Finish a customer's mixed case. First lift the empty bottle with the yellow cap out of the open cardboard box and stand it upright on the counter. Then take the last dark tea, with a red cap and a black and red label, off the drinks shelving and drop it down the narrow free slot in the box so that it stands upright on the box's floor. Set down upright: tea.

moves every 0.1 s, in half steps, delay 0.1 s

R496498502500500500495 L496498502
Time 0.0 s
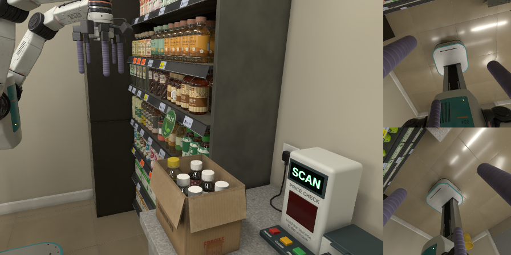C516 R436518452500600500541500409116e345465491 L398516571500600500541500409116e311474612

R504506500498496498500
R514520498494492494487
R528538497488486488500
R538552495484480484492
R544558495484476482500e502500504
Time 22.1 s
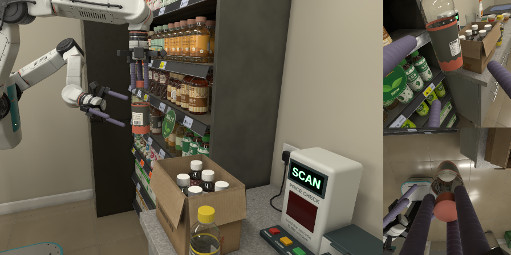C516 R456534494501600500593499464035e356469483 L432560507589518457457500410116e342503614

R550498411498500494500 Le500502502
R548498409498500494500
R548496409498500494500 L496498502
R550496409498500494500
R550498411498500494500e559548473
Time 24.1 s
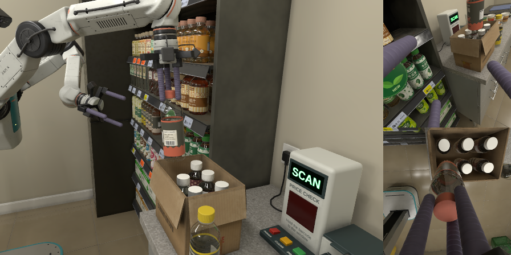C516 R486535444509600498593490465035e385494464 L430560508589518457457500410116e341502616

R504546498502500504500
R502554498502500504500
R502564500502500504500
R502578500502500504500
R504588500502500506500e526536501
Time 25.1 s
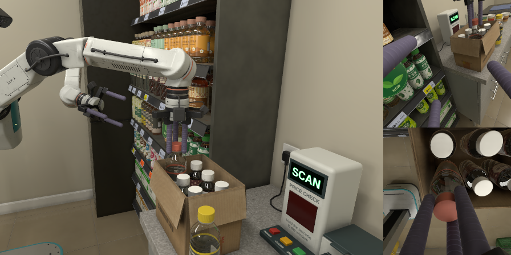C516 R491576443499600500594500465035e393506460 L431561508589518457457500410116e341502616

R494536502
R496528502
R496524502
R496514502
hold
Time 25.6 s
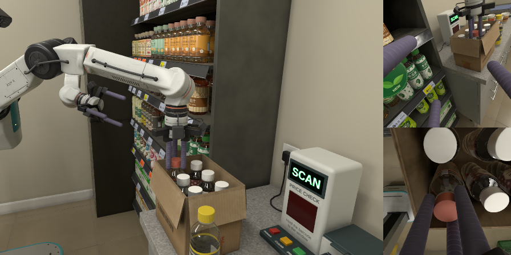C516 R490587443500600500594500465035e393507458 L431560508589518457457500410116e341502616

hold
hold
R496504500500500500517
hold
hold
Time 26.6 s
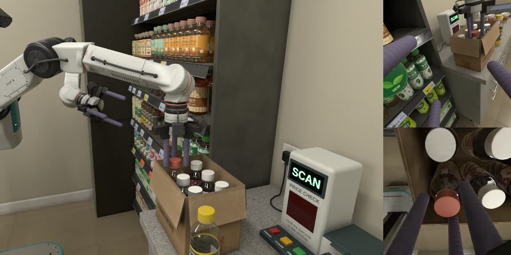C516 R490583443500600500594500465058e393506458 L431560508589518457457500410116e341502616

R464406509500500500534
R448410513e460444509
R446426513500500500533
R458446511
R474470507
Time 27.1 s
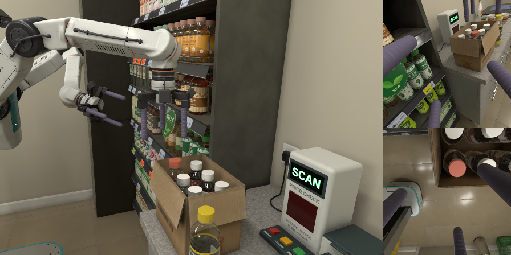C516 R480560445501600500594499465116e382492459 L430560508589518457457500410116e341502616

hold
hold
R496498500
hold
hold
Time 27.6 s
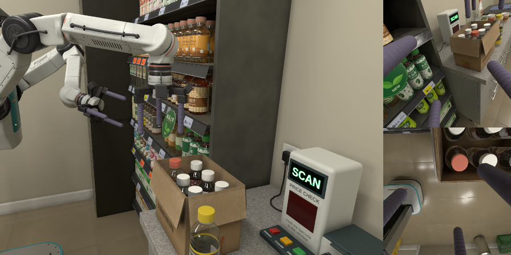C516 R478558445500600500594500465116e379489459 L431561508589518457457500410116e341502616

hold
hold
hold
hold
hold
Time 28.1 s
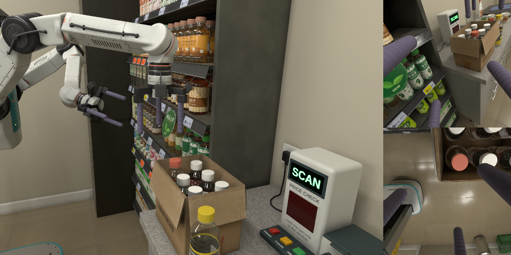C516 R478558445500600500594500465116e379489459 L431560508589518457457500410116e341502616

hold
hold
hold
hold
hold
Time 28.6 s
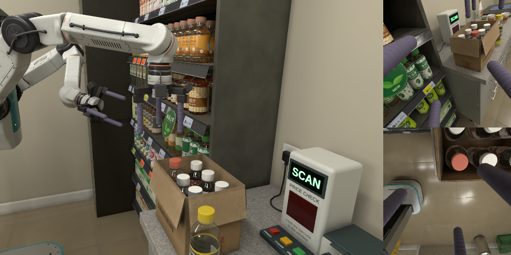C516 R478558445500600500594500465116e379489459 L431560508589518457457500410116e341502616

hold
hold
hold
hold
hold
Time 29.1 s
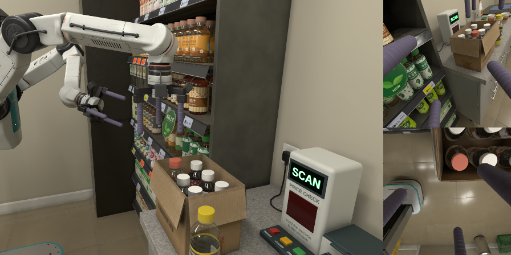C516 R478558445500600500594500465116e379489459 L431560508589518457457500410116e341502616

done
